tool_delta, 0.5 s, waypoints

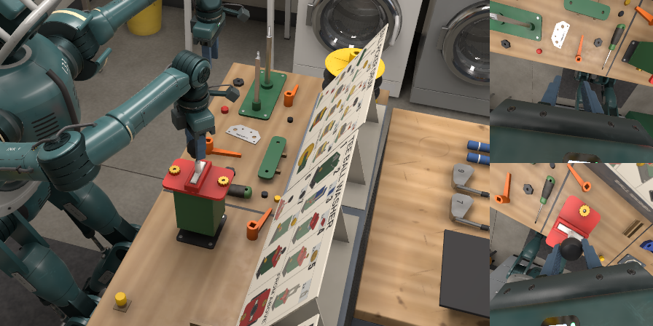R -99 858 938, 0 100 0, 47 0 -88, 38. L -79 839 1256, 0 100 1, -30 1 -96, 39. Base. Camera 1137, 1 69 72, 100 -1 0

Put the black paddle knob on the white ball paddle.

R501500505500500500462 L500500500 B500500500
